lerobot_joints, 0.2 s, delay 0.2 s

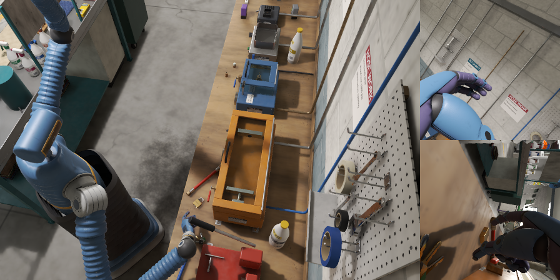R joints -39 36 52 130 102 -74 -112, 368 -562 930, 75 1 -67, -1 100 0, 23, tips 24 42 144, 24 126 137, 7 35 81, -9 31 71. L joints 123 30 -35 89 -95 76 -69, 432 62 1952, 5 -100 -8, -99 -5 -9, 116, tips 15 27 139, 23 -111 142, 6 -111 142, -11 -111 137. Torso joints 410. Camera 90 -1053 2594, 33 43 -84, 75 -66 -4
{"right_j1.pos": -39.0, "right_j2.pos": 36.5, "right_j3.pos": 51.9, "right_j4.pos": 130.1, "right_j5.pos": 101.8, "right_j6.pos": -73.5, "right_j7.pos": -111.9, "right_grip.pos": 20, "right_thumb_x.pos": 23.9, "right_thumb_y.pos": 42.5, "right_thumb_z.pos": 143.9, "right_index_x.pos": 24.4, "right_index_y.pos": 126.0, "right_index_z.pos": 137.3, "right_middle_x.pos": 6.6, "right_middle_y.pos": 34.6, "right_middle_z.pos": 80.6, "right_ring_x.pos": -8.5, "right_ring_y.pos": 31.3, "right_ring_z.pos": 71.0, "left_j1.pos": 123.3, "left_j2.pos": 29.8, "left_j3.pos": -34.8, "left_j4.pos": 89.2, "left_j5.pos": -94.8, "left_j6.pos": 75.7, "left_j7.pos": -68.7, "left_grip.pos": 100, "left_thumb_x.pos": 15.1, "left_thumb_y.pos": 26.8, "left_thumb_z.pos": 138.8, "left_index_x.pos": 23.1, "left_index_y.pos": -110.9, "left_index_z.pos": 142.2, "left_middle_x.pos": 6.0, "left_middle_y.pos": -110.8, "left_middle_z.pos": 142.1, "left_ring_x.pos": -10.6, "left_ring_y.pos": -111.5, "left_ring_z.pos": 137.5, "t1.pos": 409.6}

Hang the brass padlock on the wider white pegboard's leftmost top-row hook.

{"right_j1.pos": -37.0, "right_j2.pos": 42.6, "right_j3.pos": 45.4, "right_j4.pos": 133.5, "right_j5.pos": 93.1, "right_j6.pos": -69.2, "right_j7.pos": -94.0, "right_grip.pos": 20, "right_thumb_x.pos": 23.8, "right_thumb_y.pos": 42.8, "right_thumb_z.pos": 143.9, "right_index_x.pos": 24.4, "right_index_y.pos": 126.1, "right_index_z.pos": 137.3, "right_middle_x.pos": 6.4, "right_middle_y.pos": 34.4, "right_middle_z.pos": 80.7, "right_ring_x.pos": -8.8, "right_ring_y.pos": 30.8, "right_ring_z.pos": 71.3, "left_j1.pos": 123.2, "left_j2.pos": 29.8, "left_j3.pos": -34.8, "left_j4.pos": 89.2, "left_j5.pos": -94.8, "left_j6.pos": 75.7, "left_j7.pos": -68.8, "left_grip.pos": 100, "left_thumb_x.pos": 15.1, "left_thumb_y.pos": 26.8, "left_thumb_z.pos": 138.8, "left_index_x.pos": 23.1, "left_index_y.pos": -110.9, "left_index_z.pos": 142.2, "left_middle_x.pos": 6.0, "left_middle_y.pos": -110.8, "left_middle_z.pos": 142.1, "left_ring_x.pos": -10.6, "left_ring_y.pos": -111.5, "left_ring_z.pos": 137.5, "t1.pos": 409.6}
